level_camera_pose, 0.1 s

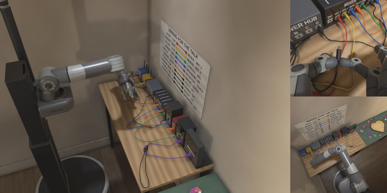R -101 1284 1603, 57 78 -27, -31 -11 -94, 4, tips 0 -15 159, 30 94 176, 0 12 161, -30 108 171. Base. Camera 1382, -1 64 77, 100 1 0
R475821651557578473469489406004t500500500i500500500m500500500r500500500 B500500500

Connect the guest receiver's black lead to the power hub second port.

R478822657562577488493490401000t500517488m500474481
